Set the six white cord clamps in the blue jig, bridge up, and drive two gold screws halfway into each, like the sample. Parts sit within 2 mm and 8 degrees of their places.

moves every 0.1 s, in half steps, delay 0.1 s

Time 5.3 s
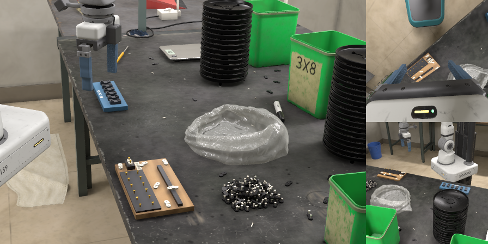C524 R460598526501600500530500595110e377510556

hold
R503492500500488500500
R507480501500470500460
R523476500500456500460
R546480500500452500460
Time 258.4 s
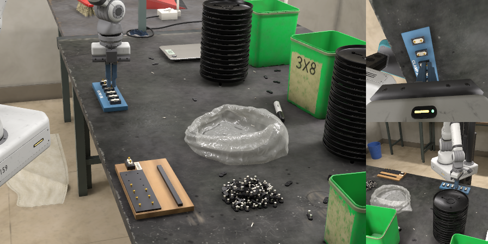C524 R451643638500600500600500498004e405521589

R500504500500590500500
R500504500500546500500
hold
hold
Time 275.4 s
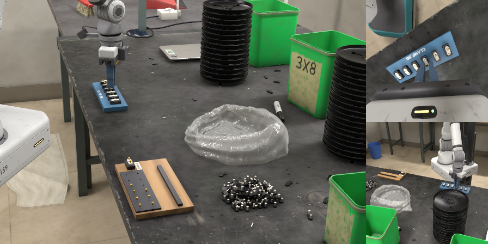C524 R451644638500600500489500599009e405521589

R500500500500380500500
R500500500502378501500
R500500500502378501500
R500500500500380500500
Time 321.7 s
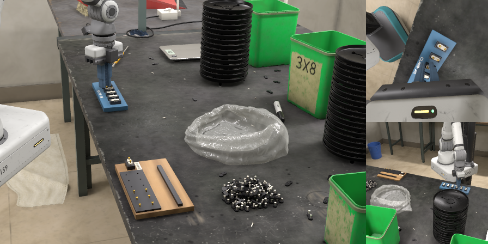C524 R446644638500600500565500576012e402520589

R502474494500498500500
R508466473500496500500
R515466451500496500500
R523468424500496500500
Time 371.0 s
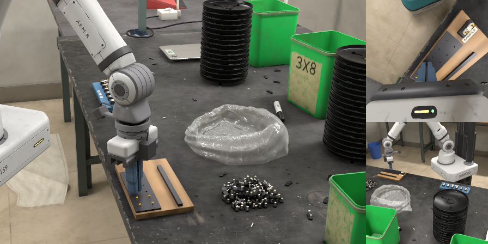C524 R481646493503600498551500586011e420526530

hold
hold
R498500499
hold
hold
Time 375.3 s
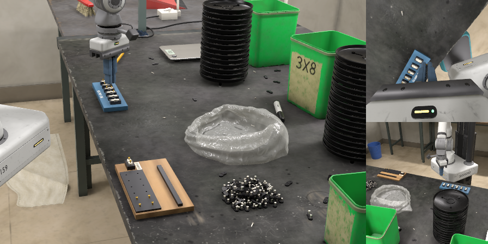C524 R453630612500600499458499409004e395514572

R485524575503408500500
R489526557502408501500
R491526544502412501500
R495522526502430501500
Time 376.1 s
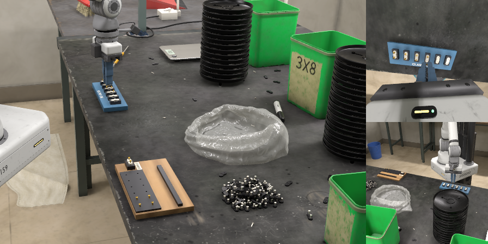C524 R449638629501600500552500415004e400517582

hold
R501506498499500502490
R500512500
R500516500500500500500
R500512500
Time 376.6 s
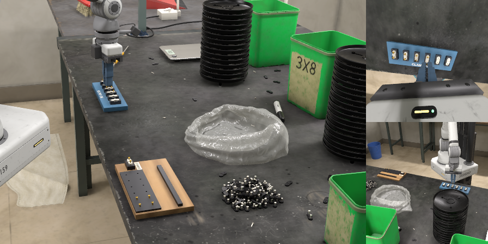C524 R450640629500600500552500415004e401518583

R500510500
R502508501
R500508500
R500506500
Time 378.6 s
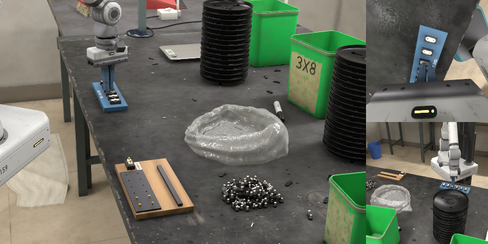C524 R450643629501600500410501457004e403518584

R500504500500614500500
R500504500500614500500
R500504500500616500500
R500504500500616500500
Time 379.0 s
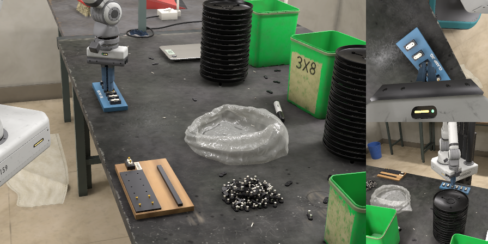C524 R450643629501600500408500538004e403518584

R500504500500616500500
R500504500500616500500
R500504500500616500500
R500504500500614500500
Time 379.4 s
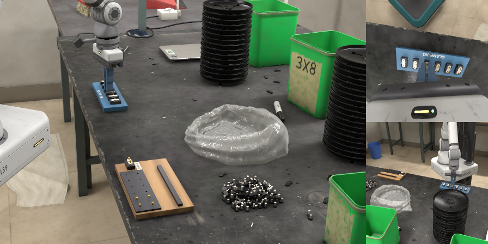C524 R450643629500600500467500594004e403518584

R500504500500614500500
R498504499500616500500
R498504499500616500500
R498504499500616500500
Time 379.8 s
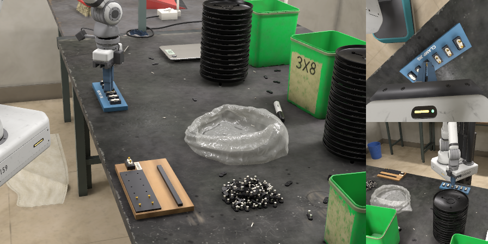C524 R450643629500600500547500588004e403518584

R500504500500616500500
R500504500500616500500
R500504500498614499500
R500504500498614499500
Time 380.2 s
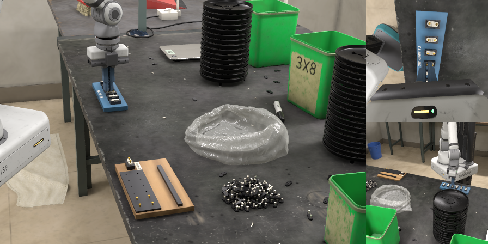C524 R450643629500600500597500524004e403518584

R500504500500616500500
R500504500501608498500
R500504500498568499500
R500504500498526499500
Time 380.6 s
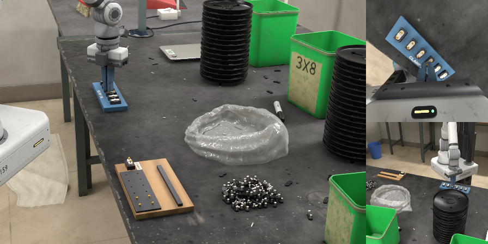C524 R450643629500600500586500449004e403518584

R500504500500506500500
hold
hold
R500502500
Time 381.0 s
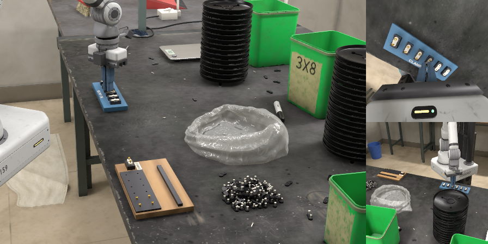C524 R450643629500600500583500445004e403518584

R500498500
hold
R500498500500500500510
R500498500500500500506
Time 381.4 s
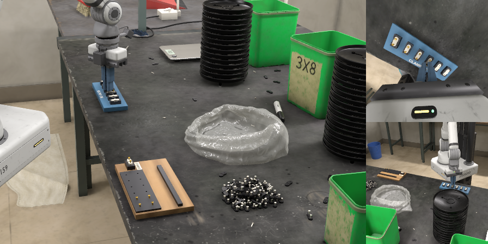C524 R450643629500600500583500445004e402518584

hold
R500500500
R500500500500492500500
R500500500500452500500
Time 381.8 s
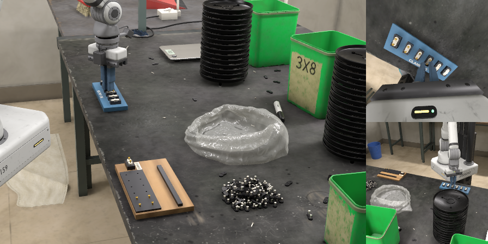C524 R450643629500600500585500447009e402518584

R500500500500406500500
R500500500500384500500
R500500500502380501500
R500498500502380501500
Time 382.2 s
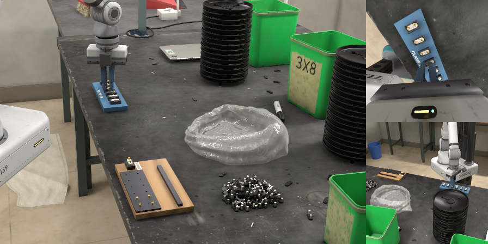C524 R450643629500600500598500520009e402518584

R502500501500380500500
R500500500500378500500
R500500500499378502500
R500500500500380500500
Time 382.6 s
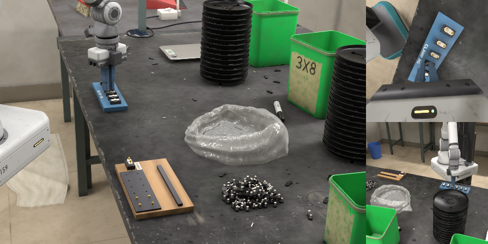C524 R450643629500600500547500588009e402518584

R500500500500380500500
R500500500500380500500
R500498500499378502500
R500500500499378502500
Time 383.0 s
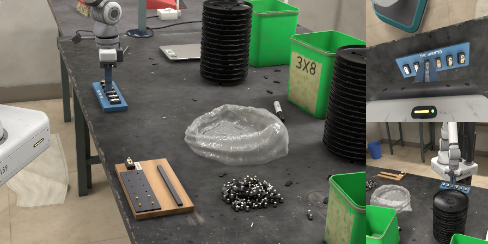C524 R450643629500600500462500592009e402518584

R500500500502380501500
R500500500502380501500
R500500500500380500500
R500500500500378500500
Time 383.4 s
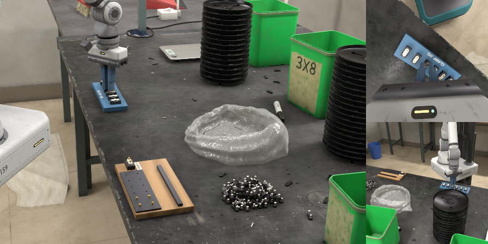C524 R450643629500600500404500529009e402518584

R500500500500378500500
R500498500500380500500
R500500500500388500500
R500500500500428500500
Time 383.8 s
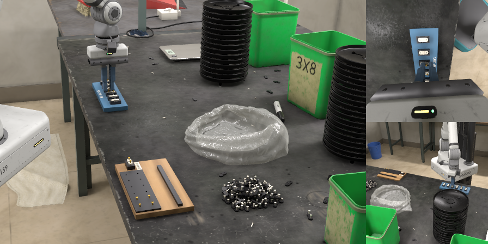C524 R450643629500600500416500446009e402518584

R500500500500472500500
hold
hold
R500500500500452500500
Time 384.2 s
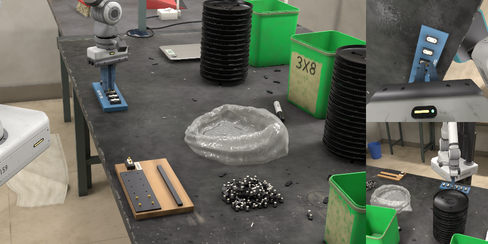C524 R450643629500600500423500436009e402518584

R500500500500402500500
R500500500500382500500
R501500498499380502500
R501500498500380503500
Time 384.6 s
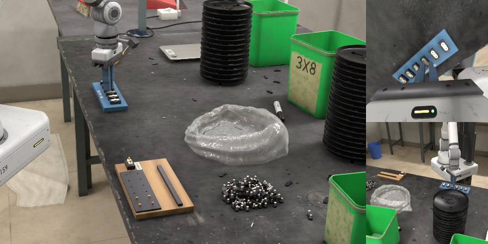C524 R450643629500600500490500400009e402518584

R500500500502386501500
R498500499500416500500
R497500500500452500500
R500500500500480500500
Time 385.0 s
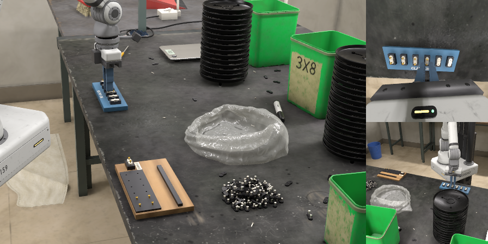C524 R450643629500600500550500413009e402518584

hold
R500500500
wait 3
R500500500500500500497
hold
hold
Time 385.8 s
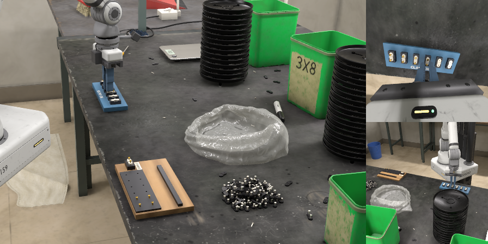C524 R450643629500600500552500414008e403518584

hold
hold
hold
R500500500500500500496
hold
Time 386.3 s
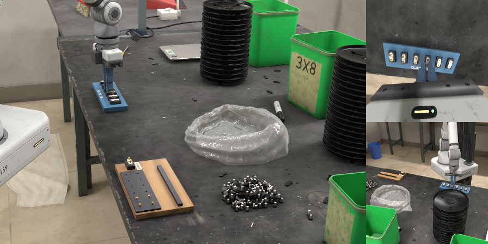C524 R450643629500600500552500414004e403518584

R498498499
R497498498500500500509
R497500498
R498500499500500500509
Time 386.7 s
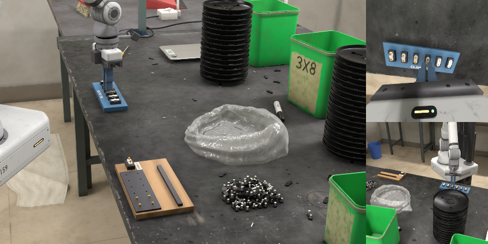C524 R449643629500600500552500414004e402518584

R501500498500500500509
R503500500500500500509
R502500501500500500509
R500500503500500500509
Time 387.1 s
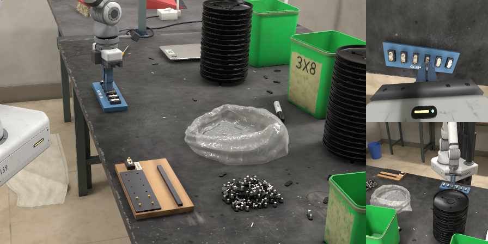C524 R450643629500600500552500414004e402518584

hold
R499500502
hold
R497500500
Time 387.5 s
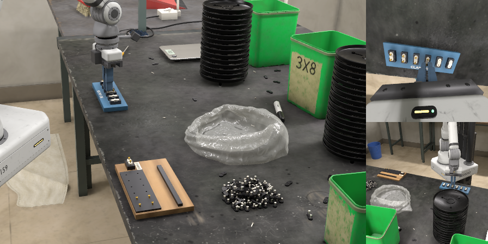C524 R449643629500600500552500414004e402518584

R498500499
R501500498
hold
hold
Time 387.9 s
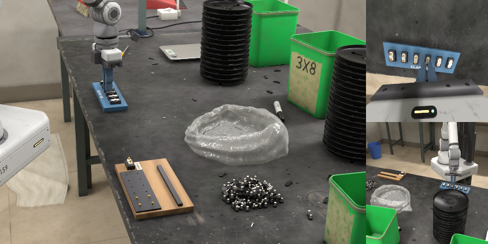C524 R449643629500600500552500414004e402518584

hold
R500500500500500500505
hold
hold
hold
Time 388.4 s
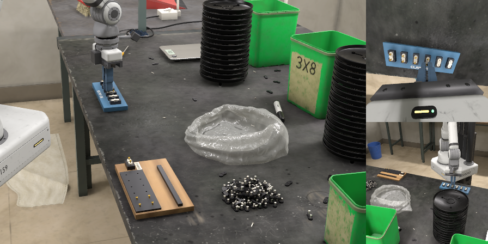C524 R449643629500600500552500414004e402518584

hold
R500502500500546500490
R499504502500594500500
R499504502500614500500
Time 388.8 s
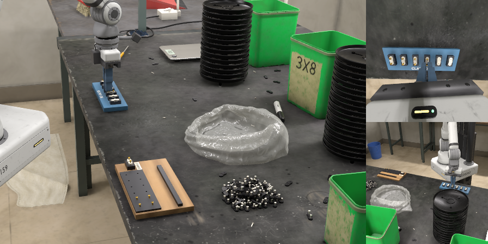C524 R449643629500600500522500402004e402518584

R499504502500614500500
R499504502500614500500
R500504500500614500500
R500504500500614500500
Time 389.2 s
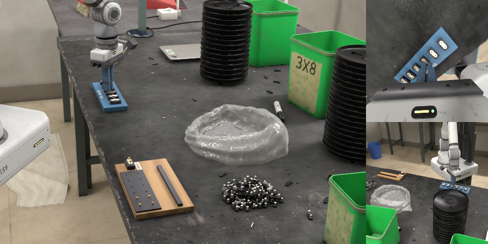C524 R449643629500600500443501418004e402518584

R500504500499616502500
R500504500499616502500
R502504501500616500500
R500504500498614499500
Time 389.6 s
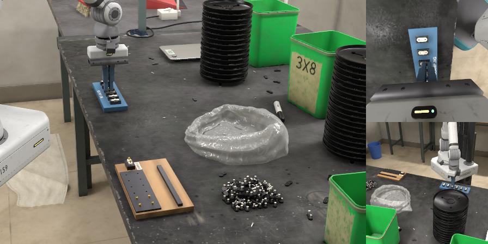C524 R450643630500600500401500488004e403518584

R500504500500614500500
R500504500500614500500
R500504500500616500500
R500504500500616500500
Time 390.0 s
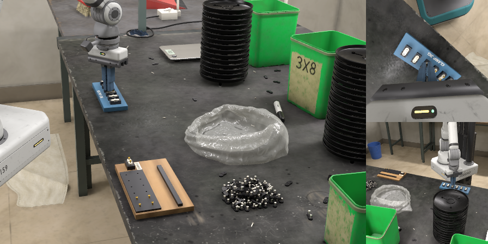C524 R450643629500600500424500565004e403519584

R500504500500614500500
R500504500500614500500
R500504500500616500500
R501504498500616500500
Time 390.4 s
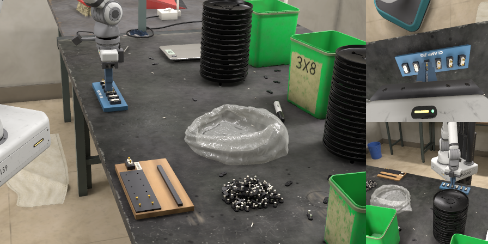C524 R450643629500600500497500600004e403519585

R501504498500614500500
R501504498500614500500
R498504499498616499500
R498504499498616499500
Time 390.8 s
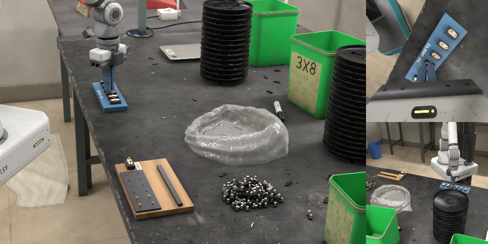C524 R450643629500600500572500569004e403519584

R498504499500616500500
R498504499501616498500
R498504499498614499500
R497504500498614499500
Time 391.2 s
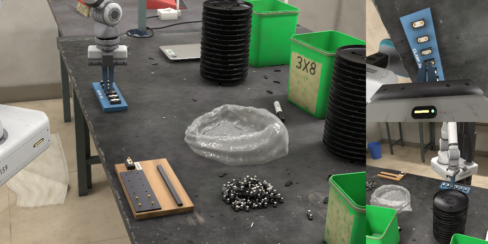C524 R450643629500600500600500493004e403518584

R500504500500608500500
R500504500500570500500
hold
hold
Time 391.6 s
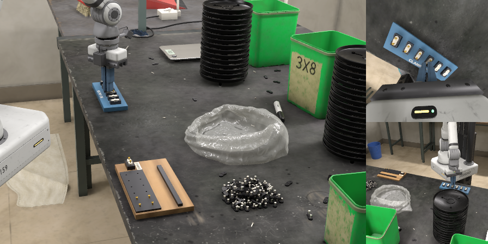C524 R449643629500600500584500445004e403518584

hold
R500500500
R500498500
R500496500
R500496500500500500510
